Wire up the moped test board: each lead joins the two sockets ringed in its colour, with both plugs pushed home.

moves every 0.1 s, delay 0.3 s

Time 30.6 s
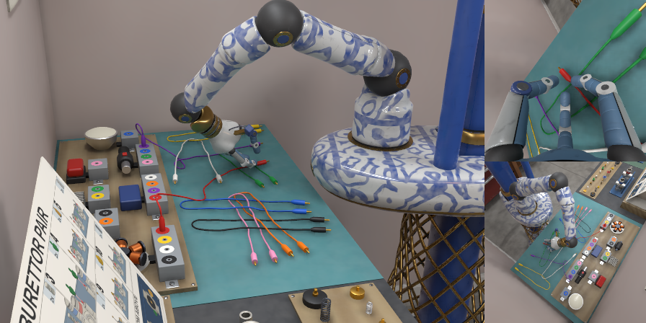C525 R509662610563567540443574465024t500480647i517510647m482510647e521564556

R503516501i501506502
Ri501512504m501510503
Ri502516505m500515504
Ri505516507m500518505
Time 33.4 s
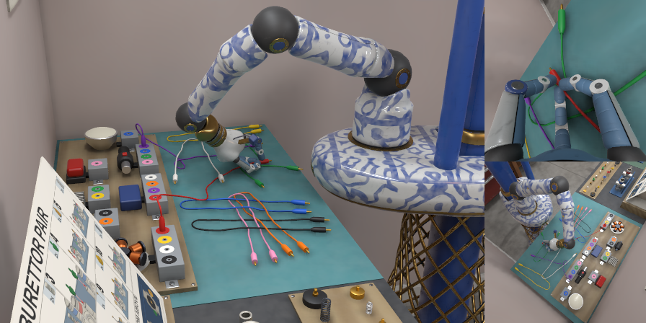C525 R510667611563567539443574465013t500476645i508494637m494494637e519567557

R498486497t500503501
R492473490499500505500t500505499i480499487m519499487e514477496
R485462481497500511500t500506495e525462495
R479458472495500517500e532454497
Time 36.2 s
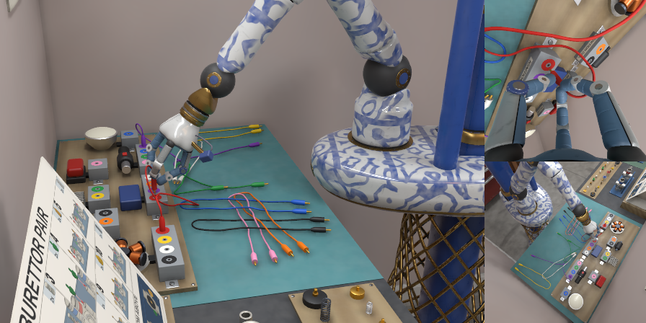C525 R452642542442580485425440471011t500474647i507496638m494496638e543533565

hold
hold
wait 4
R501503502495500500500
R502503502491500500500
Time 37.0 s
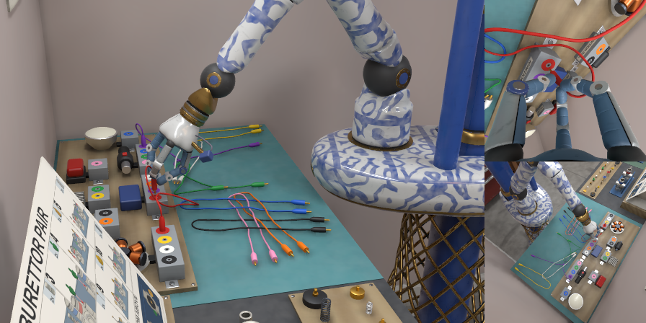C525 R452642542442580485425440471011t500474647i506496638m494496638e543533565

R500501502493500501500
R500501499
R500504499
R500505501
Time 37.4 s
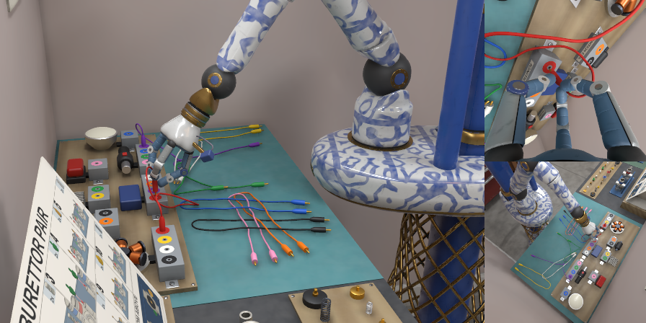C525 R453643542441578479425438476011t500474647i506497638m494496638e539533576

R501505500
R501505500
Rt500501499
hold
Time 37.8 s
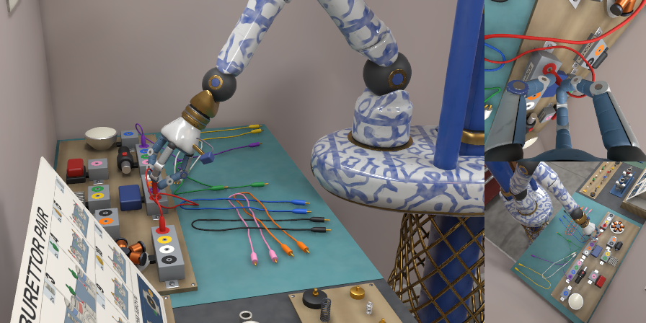C525 R453645542441578479426438477011t500474647i506497638m494496638e537534578

Ri480499486
hold
hold
hold
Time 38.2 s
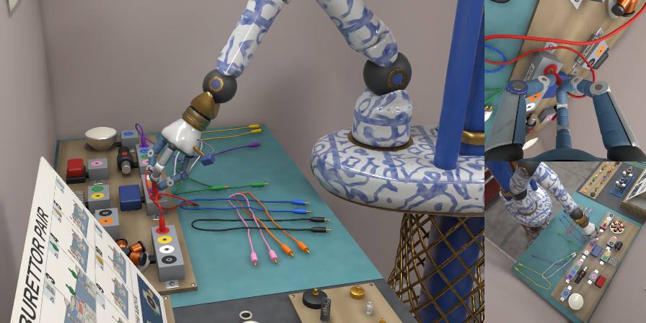C525 R453645542441578479426437477010t500475647i506497638m494497638e537534578

hold
R500502500
R501504500
R501507500
R501508500
R502509500e493504505
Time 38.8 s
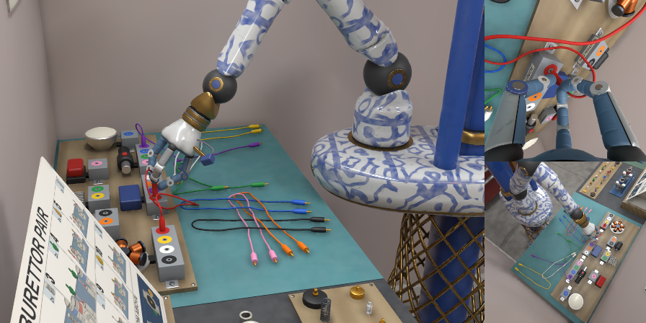C525 R453645542441578479426437477010t500475647i506497638m494497638e536534578

R502510500e492505506
R501511501
R501510500
R501512501
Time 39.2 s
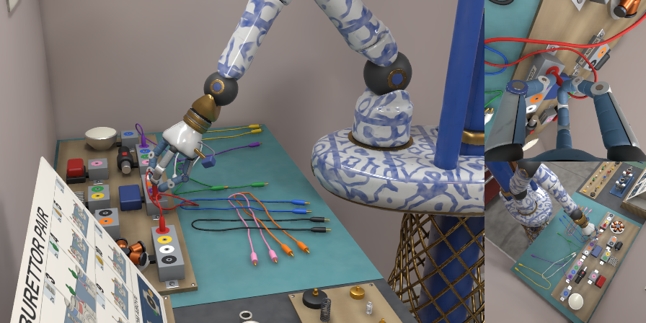C525 R454647542441578479426437477009t500475647i506499638m494499639e535535580

R501512500
hold
hold
R499507500t500503500i500503503m499503503
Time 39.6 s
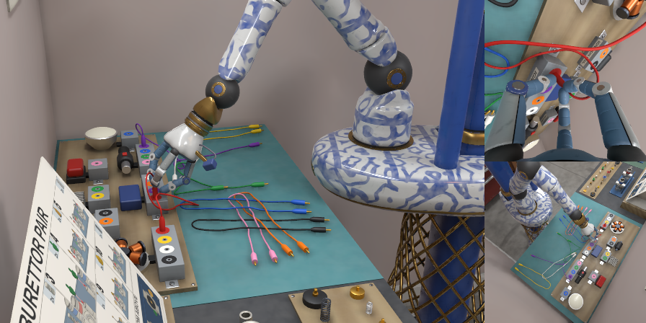C525 R454648542440577479426437477010t500475647i507502638m494502639e534535581

R498502500t500503499i508506507m492506507
R498499499t500506498i505504505m496503505
R499496500t500505498i502502503m499501502
R504496502t500505499i498499500m503499499
R508498503t500499502i506503503m493504503
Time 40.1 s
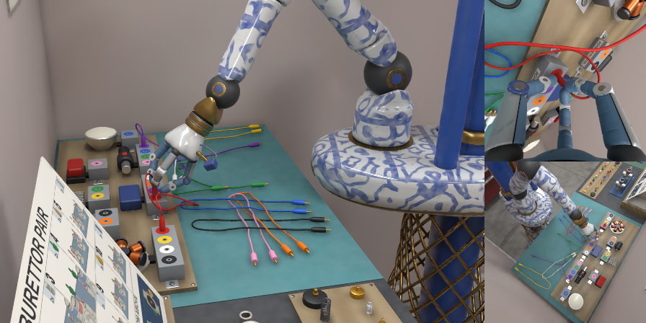C525 R454648542441578479426437477014t500478646i510505642m490505643e535535580

R511499504t500498502
R513498505
R509499503
R503499501
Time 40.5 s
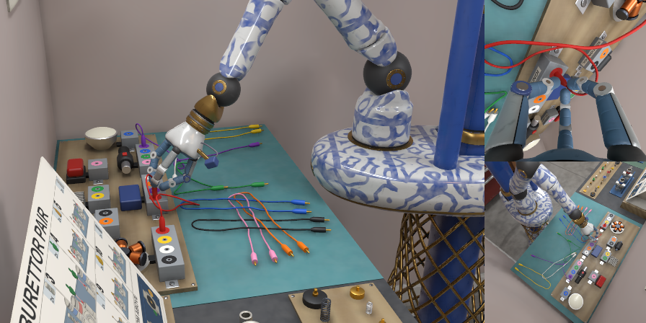C525 R456647543441578479425438477016t500481646i513508645m487507645e536533582

hold
hold
R503490501
R506478502
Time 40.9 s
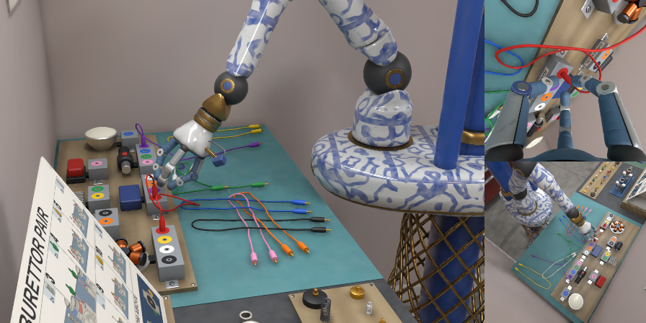C525 R459647544441578479425438477023t500480647i517510647m483510647e537532583

R510464504
R512456505
R513453505
R513454505
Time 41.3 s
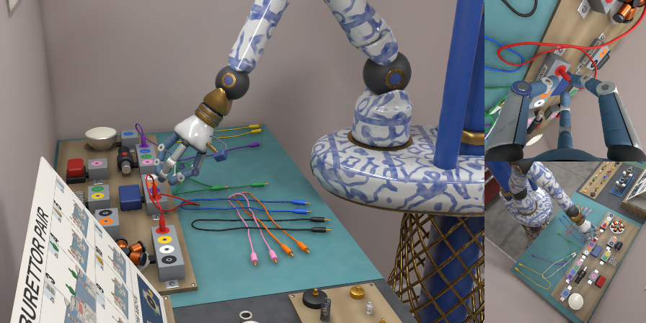C525 R461640545441578479426437477024t500480647i517510647m483510647e545527582

R510464504
R506477503
R502490502
hold
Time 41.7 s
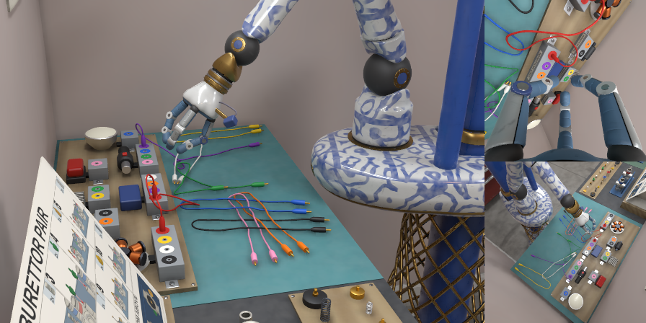C525 R466621547441578478426437477024t500480647i517510647m483510647e564519577

R500500500
hold
R500500502500501499500t500498500i502502500m498502500
R501502512499502497500t500492500i507504500m493504500
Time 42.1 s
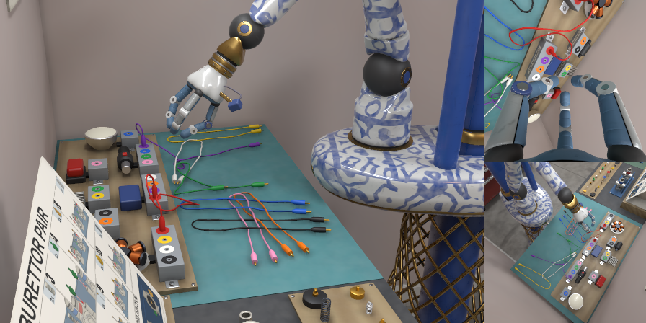C525 R467617547441578479426438477024t500480647i517510647m483510647e567519577

R501505523498505494500t500487500i512507500m488507500
R502511537496512485500t500487500i512507500m488507500
R502515547495520477500
R501519550496526472500
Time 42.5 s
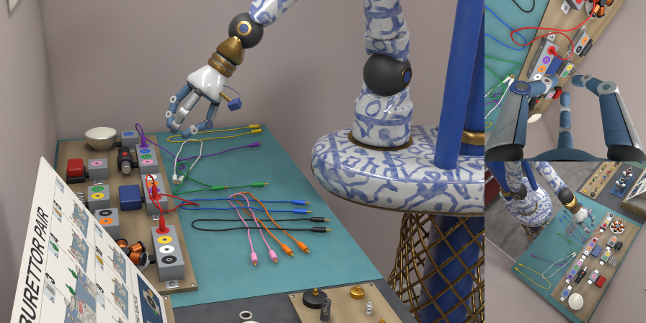C525 R467617550443580479423440479033t500475647i521512647m479512647e566519578

R501521549498530470500e461522475
R501523546501531470500e454530474
R501525543503532471500e448537478
R501529544507533472500
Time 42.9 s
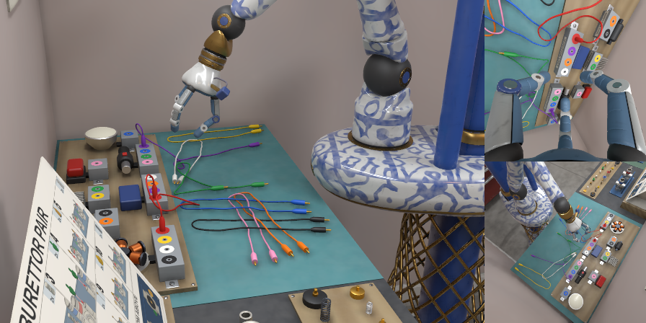C525 R469625570468594487405469509055t500464647i531518647m469518647e556524572

R501533543509532473500
R501537539510527477500
R501539533510521483500
R502533522507512490500
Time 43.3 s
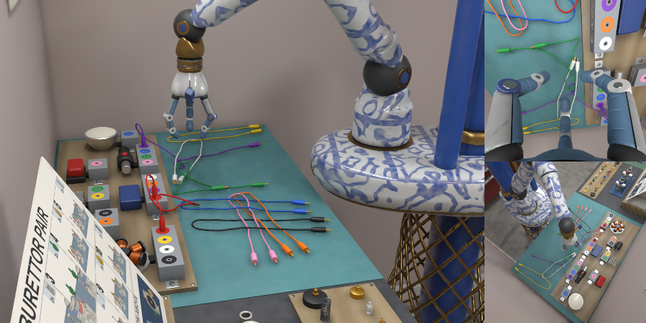C525 R470636589507600500415506553056t500464647i531518647m469518647e533542565

R501523511
R501511504
R501503500500500501500
hold
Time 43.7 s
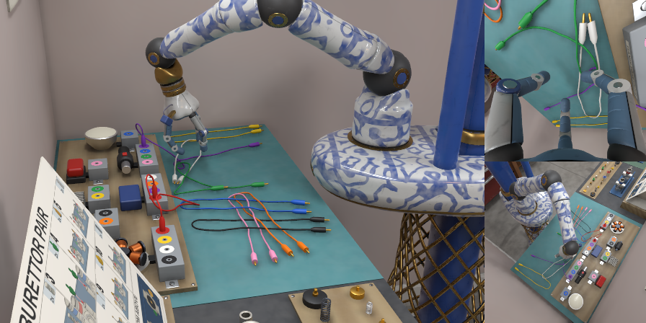C525 R471651601530595507434515574056t500464647i531518647m469518647e520558566

hold
R499508496
R499517493500499501500
R500518495
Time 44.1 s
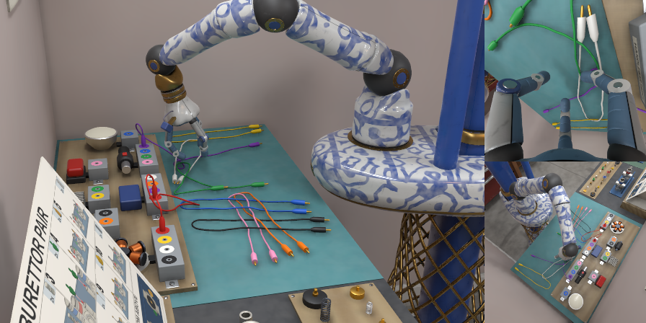C525 R471653602529595507434515574056t500464647i531518647m469518647e520558566

R501514498
R504508499
R507503500
R512499501e505495495
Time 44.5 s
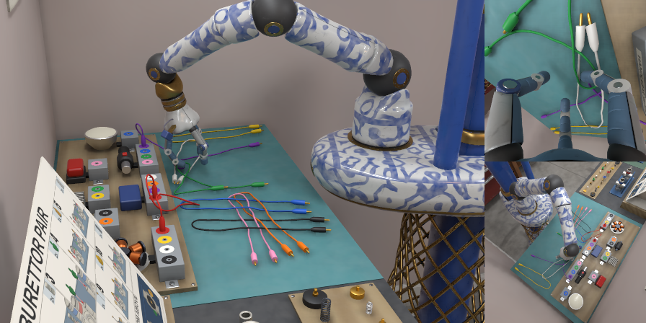C525 R471659600528596507433514573056t500464647i531518647m469518647e519561565

R516499502e506493494
R520500503
R524502504
R530502505
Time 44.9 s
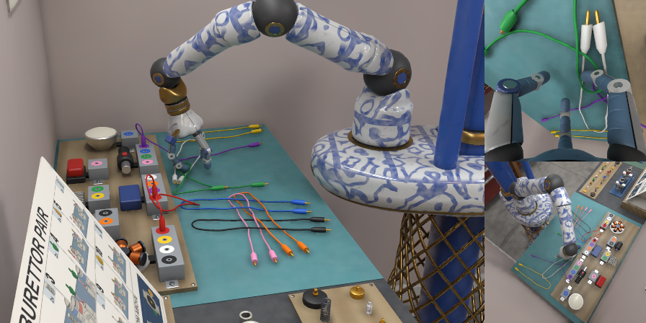C525 R475660600528596507433514573056t500464647i531518647m469518647e520558563

R534501506
R538500507
R540500508
R541500508500500499500e514484499
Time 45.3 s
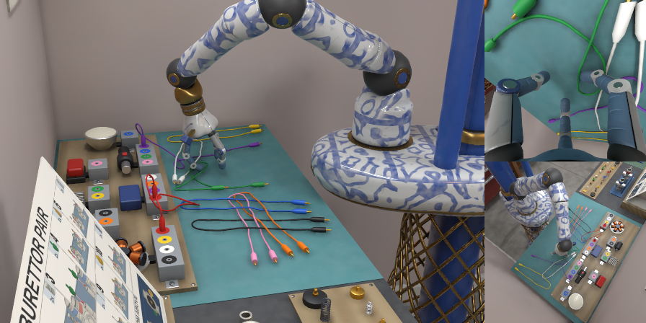C525 R486661602528596507433514573056t500464647i531518647m469518647e525552562

R541499508e514486499
R540499508
R538500508
R534500507
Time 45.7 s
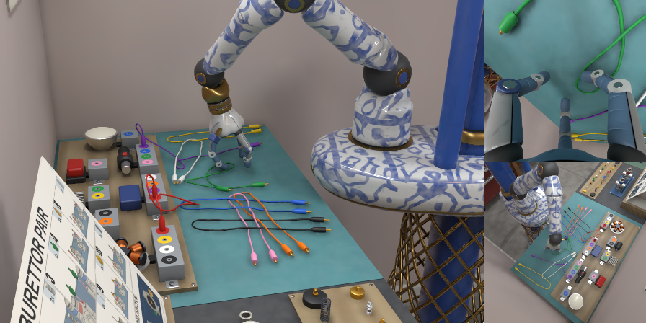C525 R503661606528596507433514573056t500464647i531518647m469518647e531544562

R530499506
R522499504
R514500503
R507500501
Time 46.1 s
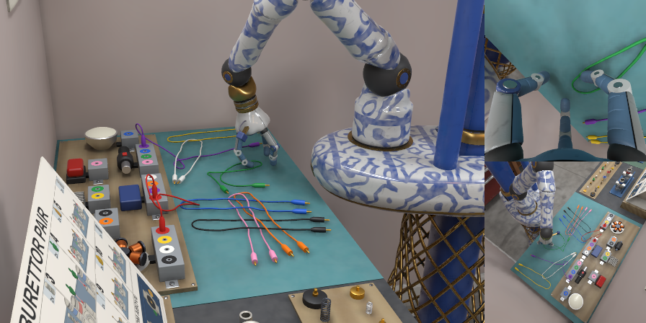C525 R519661609528596507433514573056t500464647i531518647m469518647e536539565

hold
hold
hold
hold
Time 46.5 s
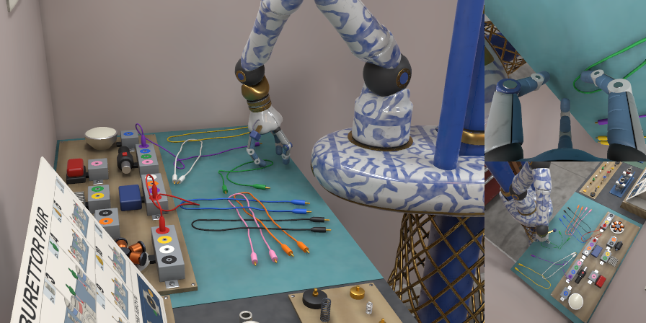C525 R524661610528596507433514573056t500464647i531518647m469518647e538537566

R496489500499502501500t500501500i499499500m502499500
R490478500497506502500t500507500i494496500m506496500
R476472499492513505500t500512500i490494500m511494500
R462471497487521508500t500512500i489494500m511494500e501491522
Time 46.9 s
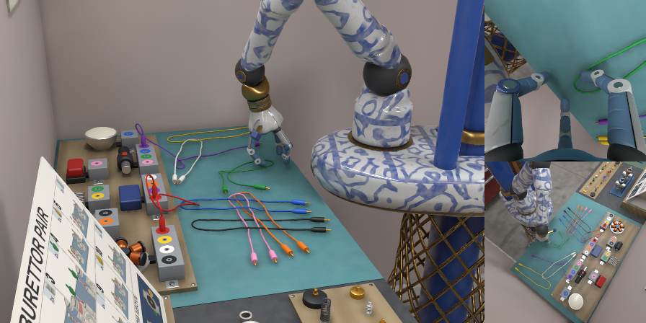C525 R524661610528596507434514573056t500464647i531518647m469518647e539536566

R451476497482528508500t500503499i498499499m502499499
R446482495479532507500t500510496i487493494m513492494
R443490494476534506500t500502500i498499500m503498500
R443496493474534504500t500502501i498499501m502499501
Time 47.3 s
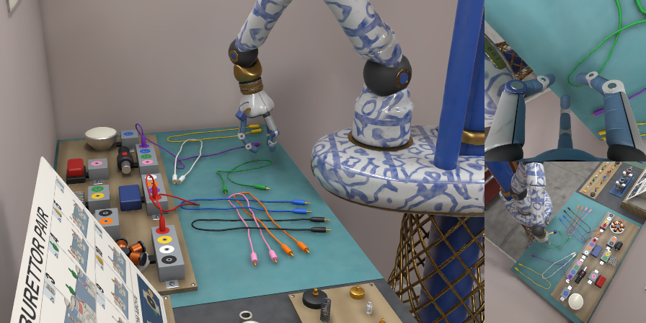C525 R512649608519597488451521585033t500476647i522512647m479512647e539533574

R443504491473532502500t500499501i500500501m500500501
R444512489473529500500t500515493i482489490m518489489e466537531
R450522487476524499500t500501501i500500501m500500501
R460528486481518499500t500504499i495497498m506497498
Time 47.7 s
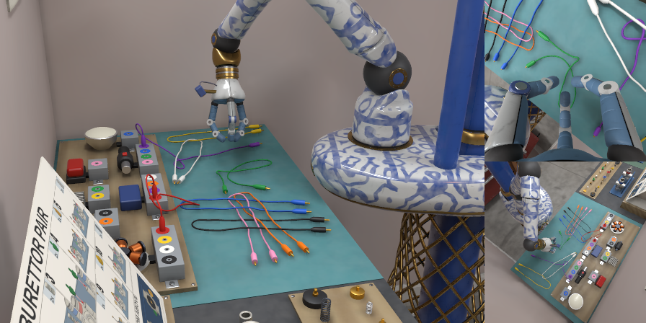C525 R487645604499587451491549587025t500479646i518510646m483510646e527541588

R476526488488511500500t500492504i509505505m490506505
R489521491t500495502
R497512495
hold
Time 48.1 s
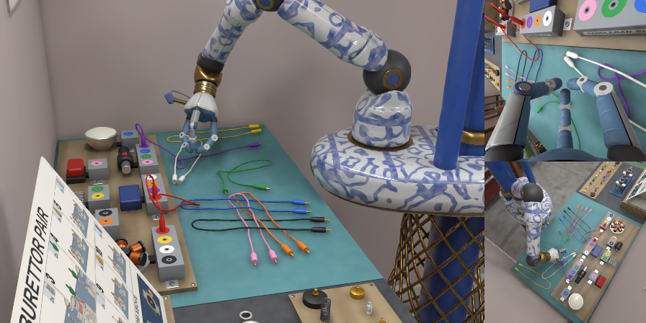C525 R468653598483569429516573567010t500485645i511506643m490506644e516556596

hold
R500500500
R500501498502500499500
R499501487511501497500
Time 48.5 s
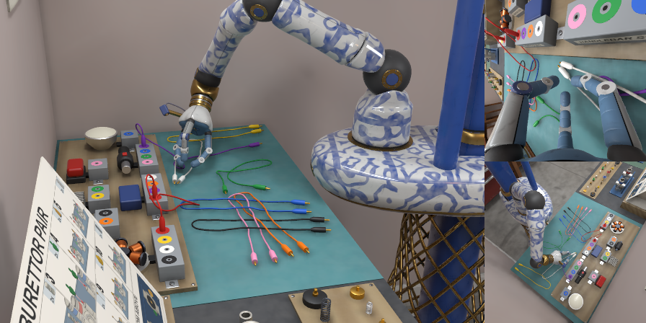C525 R466658596481567428517574565024t500480647i517510646m483510646e515558597

R499502477520501495500
R499505480516501496500
R499508491e501501482
R500510499
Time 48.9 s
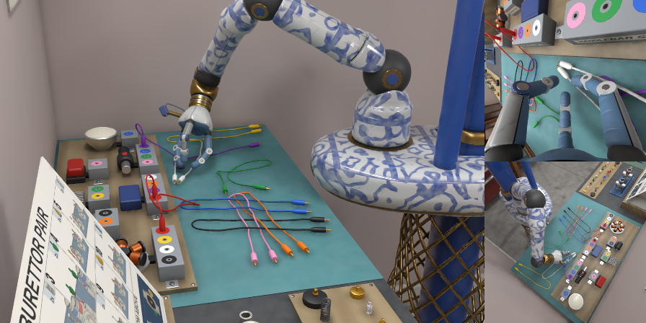C525 R466658593482574435520567572024t500480647i517510646m483510646e517554588

R500511499
R500512498
R500512500
R500510499
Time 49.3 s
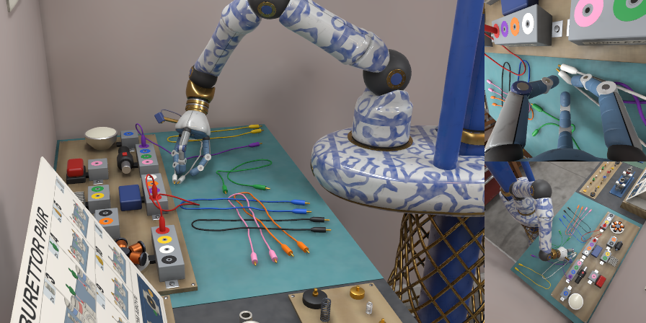C525 R466662589484581443522559578024t500480647i517510646m483510646e517555583

Ri501505502m499505502
Ri502507503m498506503
Ri504508504m497508504
Ri505509505m496509505
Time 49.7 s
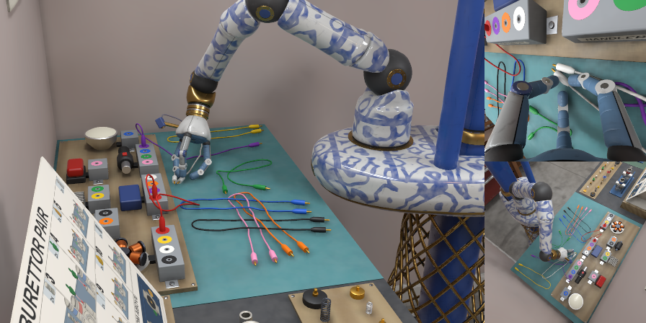C525 R466665590483581443522559578019t500480647i516504644m484504644e516556584

Rt500492500i488499500m512498500
Ri481495490m520494488
Ri483496490m518495488
Ri492501496m511500493
